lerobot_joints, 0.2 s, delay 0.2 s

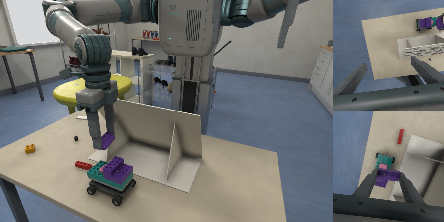R joints 85 18 -101 82 87 -78 -33, 658 -58 920, -1 0 -100, -99 -13 1, 63. L joints 114 50 -95 108 109 -98 58, 551 286 1215, 0 0 -100, 0 -100 0, 128. Torso joints 782. Base. Camera 1050 301 1249, -84 -34 -42, -39 92 3
{"right_j1.pos": 85.2, "right_j2.pos": 17.9, "right_j3.pos": -100.6, "right_j4.pos": 82.1, "right_j5.pos": 87.2, "right_j6.pos": -77.7, "right_j7.pos": -32.8, "right_grip.pos": 49, "left_j1.pos": 114.2, "left_j2.pos": 50.5, "left_j3.pos": -94.9, "left_j4.pos": 107.6, "left_j5.pos": 108.7, "left_j6.pos": -98.4, "left_j7.pos": 57.9, "left_grip.pos": 100, "t1.pos": 782.2, "forward.pos": 0.0, "left.pos": 0.0, "turn_left.pos": 0.0}

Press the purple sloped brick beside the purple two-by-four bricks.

{"right_j1.pos": 82.0, "right_j2.pos": 7.4, "right_j3.pos": -100.8, "right_j4.pos": 69.0, "right_j5.pos": 86.5, "right_j6.pos": -75.8, "right_j7.pos": -27.5, "right_grip.pos": 36, "left_j1.pos": 114.3, "left_j2.pos": 50.4, "left_j3.pos": -94.9, "left_j4.pos": 107.6, "left_j5.pos": 108.8, "left_j6.pos": -98.5, "left_j7.pos": 58.0, "left_grip.pos": 100, "t1.pos": 781.6, "forward.pos": 0.0, "left.pos": 0.1, "turn_left.pos": 0.0}
